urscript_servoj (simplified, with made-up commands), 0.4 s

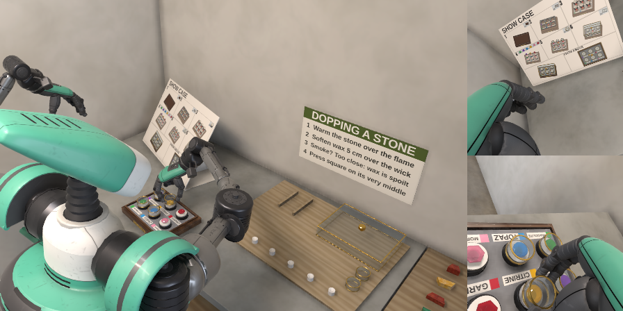R joints 91 -4 -86 55 117 -74 -71, 467 175 67, 1 3 -100, -56 83 2, 32, tips 15 23 124, 24 71 125, 6 71 125, -10 43 56, -22 42 51. L joints -50 75 107 115 96 -100 11, 332 462 325, 0 0 -100, -100 0 0, 96, tips 15 12 123, 21 -106 124, 4 -106 125, -13 -107 122, -28 -104 102. Torso joints 229. Base. Camera -309 -636 932, 69 49 -53, 59 -81 1
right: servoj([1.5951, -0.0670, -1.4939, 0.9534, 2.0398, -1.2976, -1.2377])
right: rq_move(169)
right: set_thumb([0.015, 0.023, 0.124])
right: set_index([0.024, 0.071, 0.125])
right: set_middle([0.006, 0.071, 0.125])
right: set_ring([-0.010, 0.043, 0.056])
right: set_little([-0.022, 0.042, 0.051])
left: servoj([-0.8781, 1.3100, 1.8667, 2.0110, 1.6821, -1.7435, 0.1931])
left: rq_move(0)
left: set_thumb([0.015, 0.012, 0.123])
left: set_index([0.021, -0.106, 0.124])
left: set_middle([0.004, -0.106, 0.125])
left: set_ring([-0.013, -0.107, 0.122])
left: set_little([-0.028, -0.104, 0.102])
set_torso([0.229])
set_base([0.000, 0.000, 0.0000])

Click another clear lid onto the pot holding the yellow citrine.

right: servoj([1.5759, -0.0695, -1.4944, 0.9435, 2.0353, -1.2918, -1.2516])
right: rq_move(209)
right: set_thumb([0.017, 0.047, 0.117])
right: set_index([0.022, 0.059, 0.122])
right: set_middle([0.006, 0.060, 0.122])
right: set_ring([-0.011, 0.043, 0.056])
right: set_little([-0.021, 0.042, 0.051])
set_base([0.000, 0.000, -0.0001])
